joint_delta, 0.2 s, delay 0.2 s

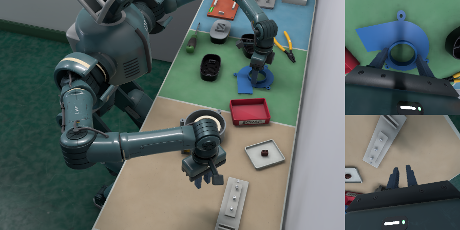R joints 116 53 -111 91 -75 91 -113, 491 -310 113, 0 -1 -100, -53 -85 1, 20. L joints 99 53 -103 98 -85 84 -137, 478 270 22, 0 0 -100, 3 100 0, 74. Torso joints 256. Base. Camera 685 -856 1062, -30 58 -76, 90 44 -2

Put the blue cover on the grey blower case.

R501500500501500500501500 L522500515499517531500496 B500500500
